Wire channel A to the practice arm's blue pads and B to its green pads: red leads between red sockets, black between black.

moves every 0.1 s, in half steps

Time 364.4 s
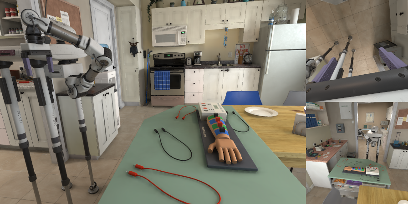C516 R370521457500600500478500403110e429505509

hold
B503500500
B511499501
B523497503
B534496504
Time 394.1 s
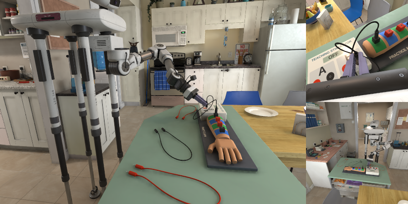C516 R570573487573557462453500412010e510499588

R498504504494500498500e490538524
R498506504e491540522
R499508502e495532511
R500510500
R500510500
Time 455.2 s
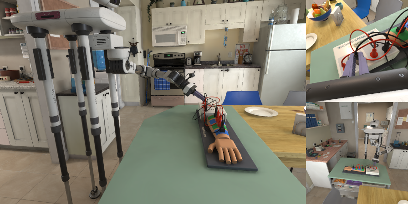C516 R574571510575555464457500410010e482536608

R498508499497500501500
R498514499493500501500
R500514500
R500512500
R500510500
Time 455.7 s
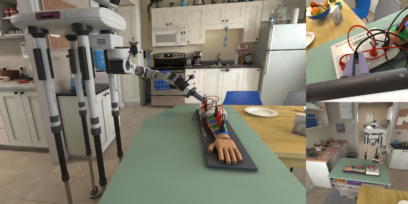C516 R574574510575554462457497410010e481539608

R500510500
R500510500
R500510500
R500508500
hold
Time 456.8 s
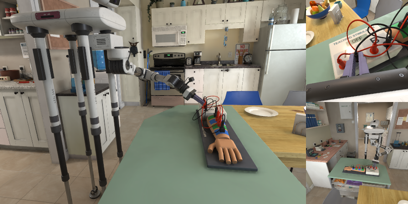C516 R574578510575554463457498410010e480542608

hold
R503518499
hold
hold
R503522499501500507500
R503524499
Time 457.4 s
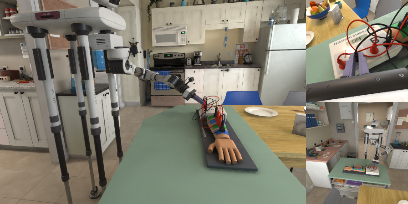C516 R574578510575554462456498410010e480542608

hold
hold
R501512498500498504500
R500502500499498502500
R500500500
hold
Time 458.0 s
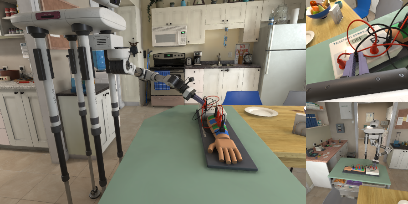C516 R574578510576554463457498410010e480542608

hold
R500500500500500500516
hold
hold
hold
hold
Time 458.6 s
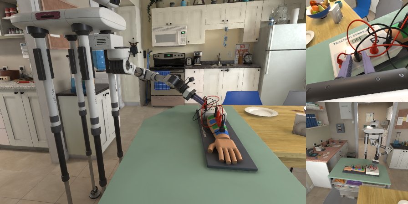C516 R574578510576554463457497410026e480542608

hold
R500500500
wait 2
R492488503
R482472507e486484512
R465448516e474462521
R449428524500502500500e455440529
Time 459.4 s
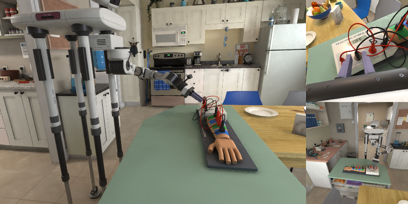C516 R570572512576554463457497410026e477538610

R432412532e434422533
R437422530e432432527
R464458517
R491488505
hold
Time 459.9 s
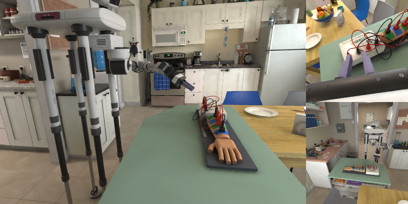C516 R558557517575554462457498410026e465525616

hold
hold
hold
hold
hold
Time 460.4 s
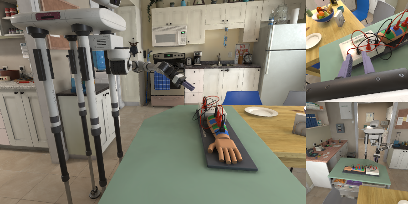C516 R559557517575554462457497410026e465525615

hold
hold
hold
hold
hold
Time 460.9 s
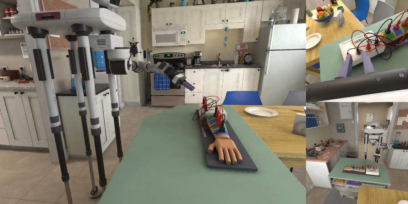C516 R559557517575554462457497410026e465525615

done
